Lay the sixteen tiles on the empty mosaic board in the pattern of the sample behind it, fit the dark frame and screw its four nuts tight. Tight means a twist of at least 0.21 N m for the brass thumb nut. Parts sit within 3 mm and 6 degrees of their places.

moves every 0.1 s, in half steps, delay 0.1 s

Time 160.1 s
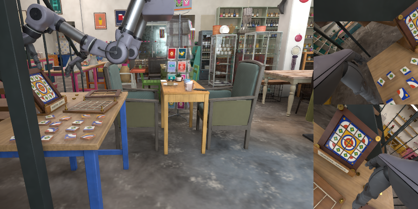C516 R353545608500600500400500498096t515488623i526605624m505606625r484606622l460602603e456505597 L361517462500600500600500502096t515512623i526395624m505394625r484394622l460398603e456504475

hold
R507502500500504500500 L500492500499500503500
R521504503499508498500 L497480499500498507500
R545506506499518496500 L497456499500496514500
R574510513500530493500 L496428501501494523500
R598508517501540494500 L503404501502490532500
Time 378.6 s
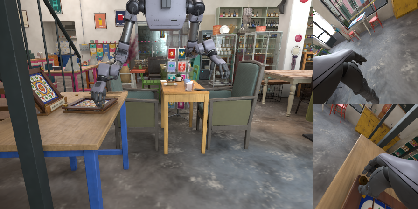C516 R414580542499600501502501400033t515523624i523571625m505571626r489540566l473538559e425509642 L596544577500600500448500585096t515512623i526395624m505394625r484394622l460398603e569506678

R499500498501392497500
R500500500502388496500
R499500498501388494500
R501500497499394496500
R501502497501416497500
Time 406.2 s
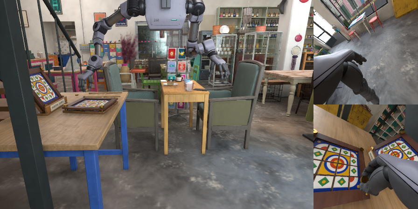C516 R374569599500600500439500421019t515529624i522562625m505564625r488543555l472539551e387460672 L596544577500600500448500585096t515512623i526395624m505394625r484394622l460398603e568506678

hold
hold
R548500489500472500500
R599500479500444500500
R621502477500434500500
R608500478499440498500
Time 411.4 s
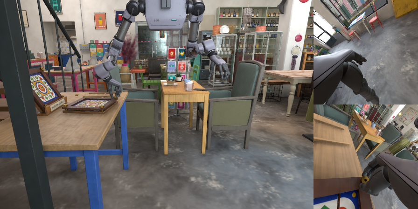C516 R422581602499600500580501560019t515529624i522562625m505563625r488543555l472539551e410497657 L596544577500600500448500585096t515512623i526395624m505394625r484394622l460398603e569506678

R506502501499616498500
R507500500499618498500t501514496i500496499m500493498l500501500
R506502498497618499500
R506502498497618499500
R505502497497616499500
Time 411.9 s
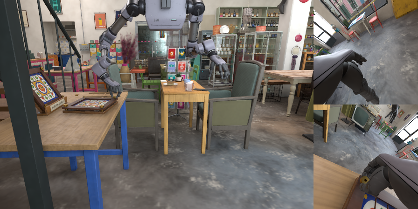C516 R423581602499600501593501463019t514528624i522561625m505563625r488543555l472540551e398480671 L595544577500600500448500585096t515512623i526395624m505394625r484394622l460398603e569506678

R504502495497608499500
R504502495496598501500
R502502496497590502500
R502502496498584501500
R501502494498582501500
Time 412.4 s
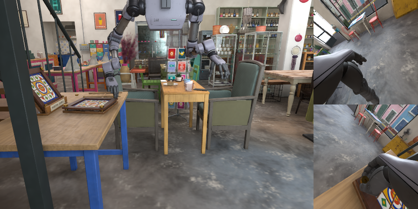C516 R423581601500600501529501404019t514528624i522561625m505563625r488543555l472540551e419484688 L596544577500600500448500585096t515512623i526395624m505394625r484394622l460398603e568506678

R501500494497580502500
R501502494497582502500
R501502494498584501500
R499502496499594503500t503515496i500497499
R498502494499608503500
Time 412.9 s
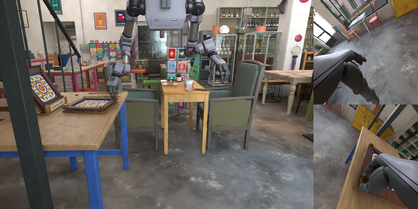C516 R423581600501600501458501409019t514528624i522561625m505563625r488543555l472540551e440492691 L595544577500600500448500585096t515512623i526395624m505394625r484394622l460398603e568506678

R497502495499614503500
R495502496498618501500
R495502496501616502500
R496500498501618502500
R494500499501618502500
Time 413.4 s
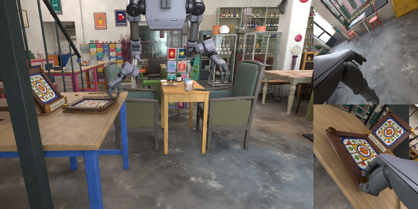C516 R422581600501600500401501487019t515528624i522561624m505563625r488543555l472540551e458505677 L596544577500600500448500585096t515512623i526395624m505394625r484394622l460398603e568506678

R496502501501616502500
R496502501503614501500
R498500501503608501500
R498500501503580501500
R500500500503546501500
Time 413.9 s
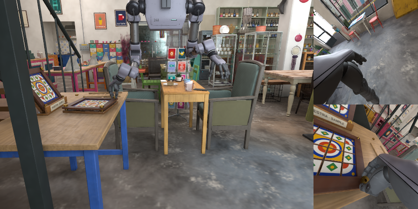C516 R422581600500600499434501575019t515529624i522562625m505563625r488543555l472540551e454513658 L596544577500600500448500585096t515512623i526395624m505394625r484394622l460398603e568506678

R500500500502522499500
hold
hold
Rt502513497
R502500499t501506499i500498500m500497499
R503498501t500499500i500501500m500500501
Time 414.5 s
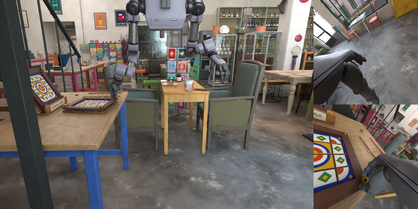C516 R422581600500600500445500584019t515529624i522562625m505564625r488543555l472540551e452513656 L596544577500600500448500585096t515512623i526395624m505394625r484394622l460398603e568506678

R506496501500494500500m500501500
R506494501500478500500t500499500
R504494502500456500500t500499500i500501500m500501499
R501494502500426500500t500498500i500501500m500502500
R500496500500400500500t500495500i500504500m500506500r500499502l500499501
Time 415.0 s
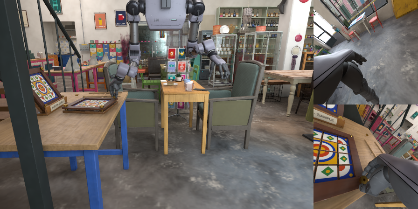C516 R422580601500600500423500564025t515526624i522565625m505566625r488543555l472540551e457512662 L596544577500600500448500585096t515512623i526395624m505394625r484394622l460398603e568506678

R500498500500388500500i501506500m500505500r500499505l500499504
R500498500498384501500t500497500r500499505l501497505
R500498500498384501500r500499505l501498506
R500498500497384499500r500499505
R500498500497384499500r500499505l500500503
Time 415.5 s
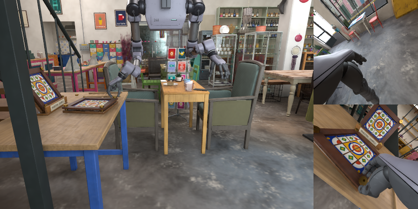C516 R422580600500600501405500470034t515522624i523571625m505571625r489541562l473537558e456501683 L596544577500600500448500585096t515512623i526395624m505394625r484394622l460398603e568506678

R500498500497384499500t500501500r500499504
R500500500499382498500
R500500500499386498500l500500501
R500498500499398498500
R502498499499408498500
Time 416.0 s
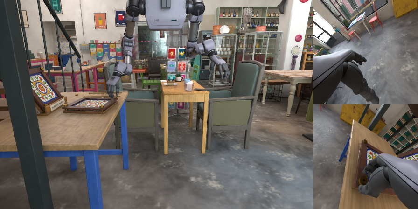C516 R422580601499600501473501404033t515523624i523571625m505571625r489540566l473537559e433489692 L595544577500600500448500585096t515512623i526395624m505394625r484394622l460398603e569506678

R501498497498416497500
R499498498499416498500
R497498499499418498500
R500498500500414500500
R500500500502410499500
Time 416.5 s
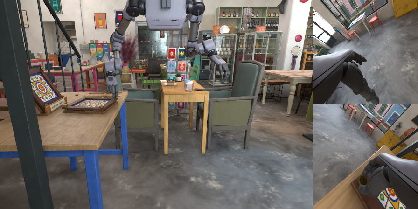C516 R422580601499600500545501411033t515523624i523571625m505571625r489540566l473537560e410481684 L596544577500600500448500585096t515512623i526395624m505394625r484394622l460398603e568506678

R502498499502406499500
R502496499502394496500
R502496499502390496500
R501498497502384496500
R502500499502386499500
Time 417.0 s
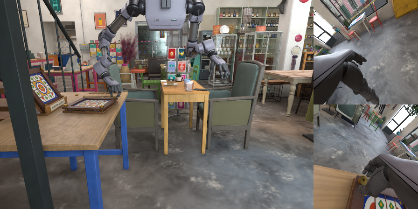C516 R422580601499600499598501481033t515523624i523571625m505571625r489540566l473537560e397481666 L595544577500600500448500585096t515512623i526395624m505394625r484394622l460398603e568506678

R500502500502388499500
R498504501503400501500
R499506498504430499500
R499506498504462499500
R497504499503484501500
